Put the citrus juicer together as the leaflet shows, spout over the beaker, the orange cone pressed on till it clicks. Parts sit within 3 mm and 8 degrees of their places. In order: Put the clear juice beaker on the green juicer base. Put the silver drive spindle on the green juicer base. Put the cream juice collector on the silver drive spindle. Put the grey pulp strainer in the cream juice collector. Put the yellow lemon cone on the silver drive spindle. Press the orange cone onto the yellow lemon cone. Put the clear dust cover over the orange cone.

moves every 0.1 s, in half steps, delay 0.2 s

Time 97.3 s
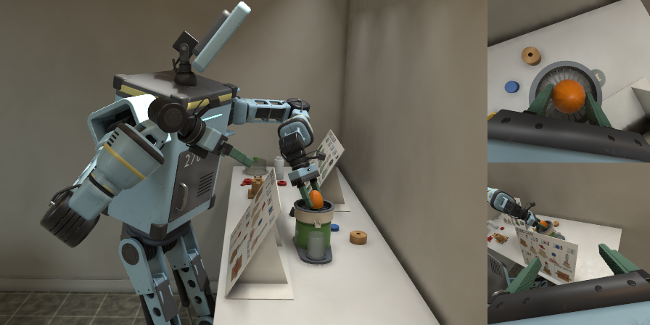C515 R497572531570556543553499415110e407596490 L561638627536588469436499423058e552574718

L503500500500500500500
hold
L503502497
hold
L500500500
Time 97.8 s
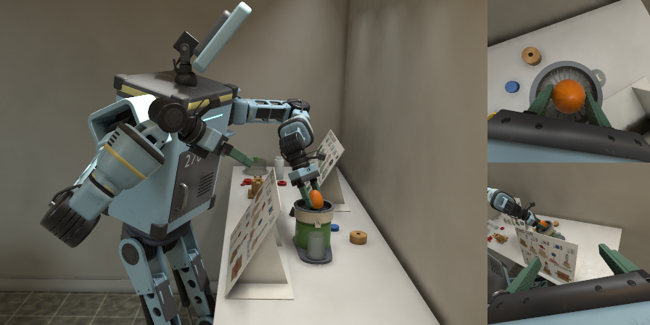C515 R497572531570556543553499415110e407595490 L562638627536588469436499423058e552574718

hold
hold
hold
hold
L500500500500500500515
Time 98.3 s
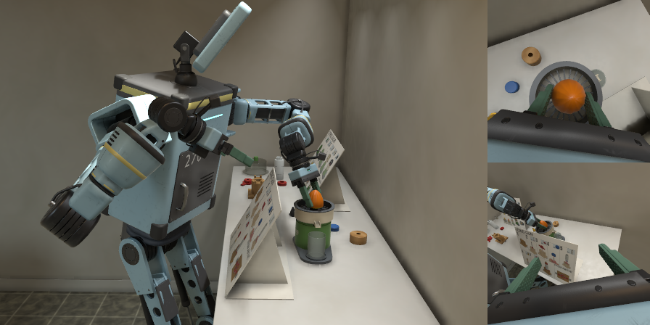C515 R497571531570556543553499415110e407595490 L562638627536588469436499423058e552574718

hold
hold
hold
hold
L499500501501500501500
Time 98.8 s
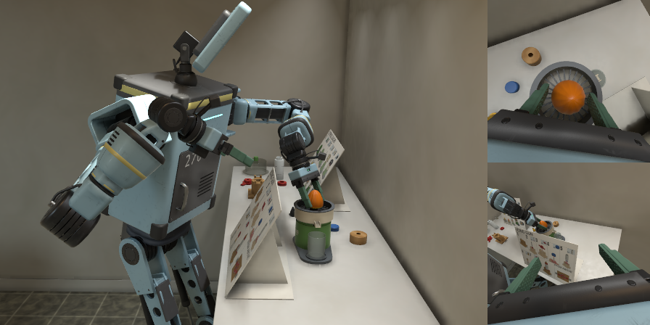C515 R497571531570556543553499415110e407595490 L562638627536588469436499423073e552574718

L497488503503500503500
L499462501
L506438510500494500500
L522420531500486500500
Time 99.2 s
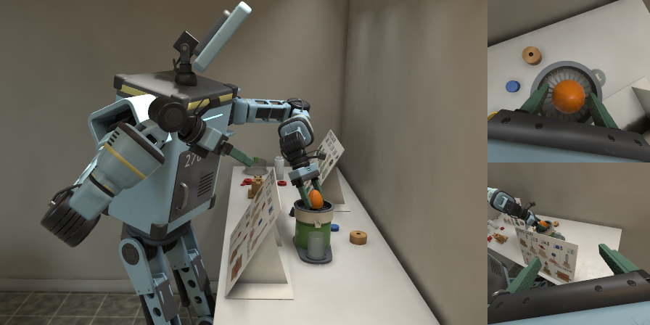C515 R497571531570556543553499415110e407595490 L561636627535589470436499423073e552572719

L542418559501478501500
L560430588501474501500
L570444606501474501500
L573456615500472500500
